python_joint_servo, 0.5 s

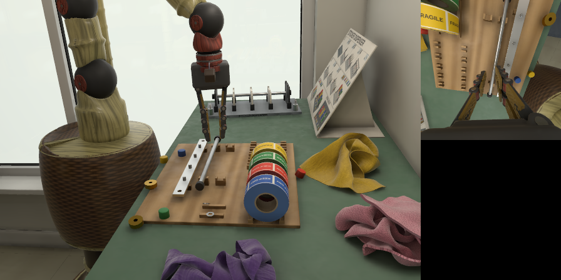R joints 21 -6 28 109 1 49 -128, 442 -155 93, 0 1 -100, -96 -28 0, 24. Torso joints 88. Camera 690 -1101 450, -25 90 -36, 97 24 -7
arm.servo_j([0.371, -0.105, 0.494, 1.900, 0.019, 0.853, -2.235])
arm.gripper.move(0.024)
torso.move(0.088)

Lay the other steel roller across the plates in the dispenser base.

arm.servo_j([0.510, -0.026, 0.514, 1.846, 0.000, 0.806, -2.166])
